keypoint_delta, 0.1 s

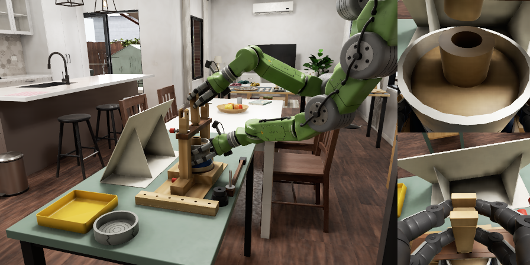R -17 179 1098, -76 61 22, 35 10 93, 17, tips 18 -16 146, 18 17 146, -18 17 146, -18 -16 146. L -14 383 1086, -85 43 31, 35 0 94, 96, tips 19 57 147, 18 -55 147, -18 -63 146, -18 64 146. Base. Camera 479, 0 26 96, 100 2 0

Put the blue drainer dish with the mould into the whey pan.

R501500500505500513494497486t500525488i500462476m500464480r500535481 L501504500494499486504499514t500474500i500544494m500548497r500449497 B500500500
